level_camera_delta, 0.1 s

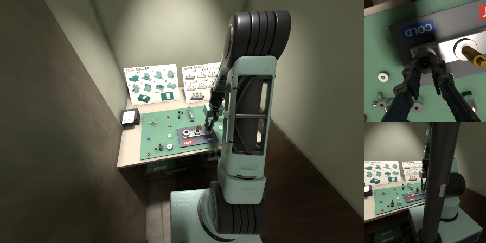R 174 620 498, 0 100 0, -98 0 -19, 19. Base. Camera 712, 0 75 66, 100 0 0

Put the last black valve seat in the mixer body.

R500500500500500500490
